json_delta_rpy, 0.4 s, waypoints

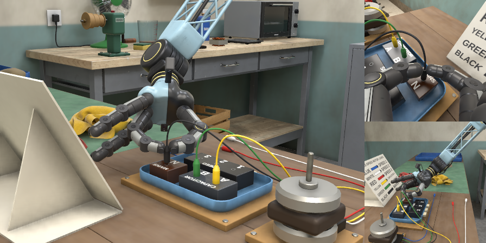R 860 -71 77, 34 83 -44, 93 -36 3, 5, tips 0 -16 159, 30 124 157, 0 12 161, -30 124 157. Base. Camera 1174 658 333, -41 -88 -25, -91 42 1

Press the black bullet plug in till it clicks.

{"arm": {"position": {"x": 0.0, "y": 0.0, "z": -0.2}, "grip": 0.00, "thumb": {"thumb_x": 0.0, "thumb_y": 14.0, "thumb_z": -9.5}, "index": {"index_x": 0.0, "index_y": -8.7, "index_z": 6.8}, "middle": {"middle_x": 0.0, "middle_y": -22.3, "middle_z": -16.1}, "ring": {"ring_x": 0.0, "ring_y": -7.0, "ring_z": 6.0}}, "base": {"forward": 0.0, "left": 0.1, "turn_left": 0.0}}
